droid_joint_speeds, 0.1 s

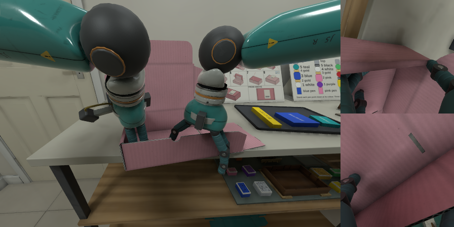R joints 82 44 -78 103 -104 74 15, 439 -66 828, 6 9 -99, -46 -88 -10, 123, tips 0 -71 145, 12 70 146, -12 69 147. L joints 82 42 -80 115 -139 95 119, 485 101 875, 55 18 -81, 72 40 58, 90, tips 0 57 145, 12 -49 146, -12 -50 147. Torso joints 469. Base. Head 0 25. Camera 197 -1 1053, 91 0 -42, 0 -100 0

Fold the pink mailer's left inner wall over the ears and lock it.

[-0.02, -0.02, 0.00, 0.18, -0.16, 0.04, 0.66, 0.13, 0.000, -0.011, 0.001, 0.000, 0.000, 0.000, 0.000, 0.000, 0.000, 0.03, 0.02, 0.03, 0.03, 0.04, 0.03, -0.01, 0.41, 0.000, -0.013, 0.001, 0.000, 0.000, 0.000, 0.000, 0.000, 0.000, 0.000, 0.000, 0.000, 0.00, 0.00, 0.00]
